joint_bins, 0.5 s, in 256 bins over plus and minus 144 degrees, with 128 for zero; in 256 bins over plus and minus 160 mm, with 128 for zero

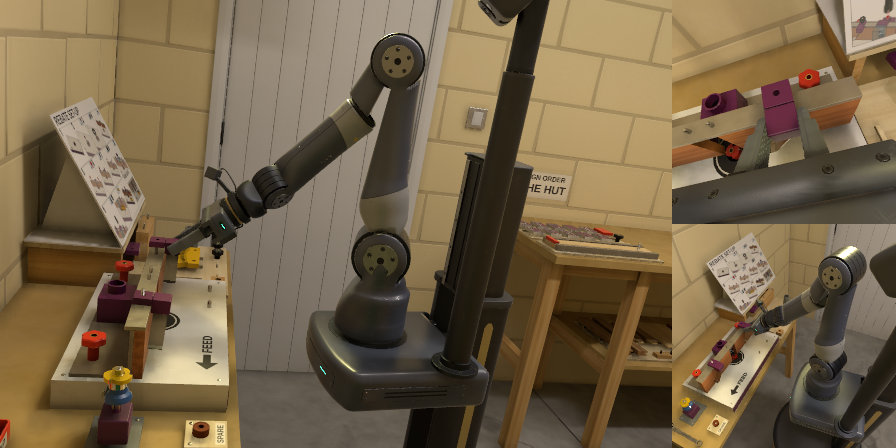R joints 24 10 129 124 16 44, 447 -114 148, 78 -9 -61, -12 -99 0, 31. Torso joints 485. Base. Camera 540 1042 542, -33 -91 -26, -94 30 15

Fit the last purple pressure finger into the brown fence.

128 131 129 137 130 119 1 128 128 128 128
